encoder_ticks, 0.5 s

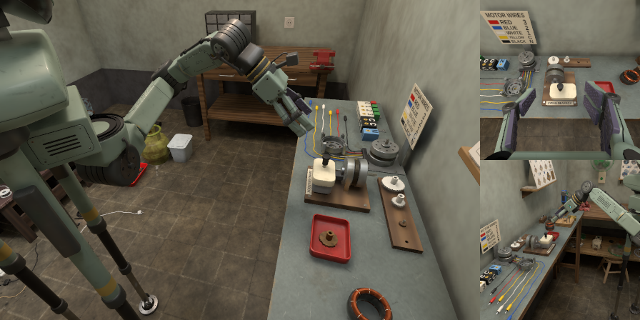R joints -45 102 54 121 -93 -75 145, 665 -226 221, 49 -54 -69, -75 -67 0, 84. Torso joints 570. Base. Camera 243 -603 524, 41 67 -62, 84 -55 -4
1534,3204,2661,3423,989,1195,3693,84,570,0,0,2048

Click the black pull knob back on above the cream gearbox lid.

1528,3205,2650,3428,983,1189,3694,90,570,0,0,2048
